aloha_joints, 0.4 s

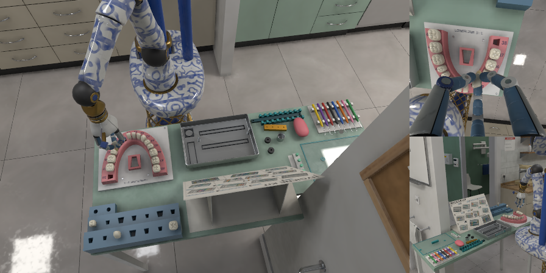R joints 19 9 -18 116 12 51 74, 404 -204 145, 14 4 -99, -45 -89 -10, 11, tips 0 -13 146, 11 6 145, -12 7 146. Torso joints 541. Base. Camera 936 14 1030, -48 11 -87, 21 98 0
[0.324, 0.164, -0.307, 2.021, 0.210, 0.882, 1.291, 0.07, 0.000, -0.013, 0.146, 0.011, 0.006, 0.145, -0.012, 0.007, 0.146, 0.541, 0.000, 0.000, 0.000]

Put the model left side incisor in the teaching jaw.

[0.357, 0.026, -0.333, 2.263, 0.182, 0.797, 1.114, 0.00, 0.000, -0.003, 0.141, -0.001, 0.003, 0.139, 0.000, -0.001, 0.138, 0.541, 0.000, 0.000, 0.000]
